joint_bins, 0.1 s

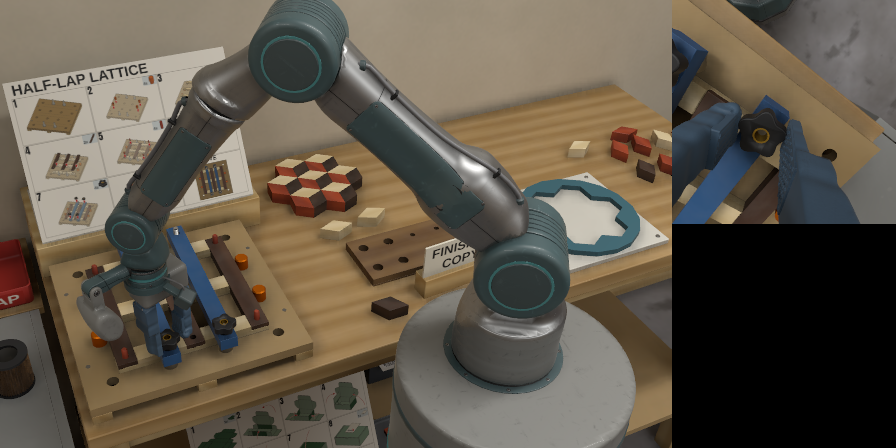R joints -56 42 105 0 33 35, 331 448 96, -1 -1 -100, -35 94 0, 38. Torso joints 298. Base. Camera -655 604 1077, 72 -34 -60, -41 -91 2

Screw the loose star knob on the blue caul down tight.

129 129 126 128 129 170 87 128 128 128 128
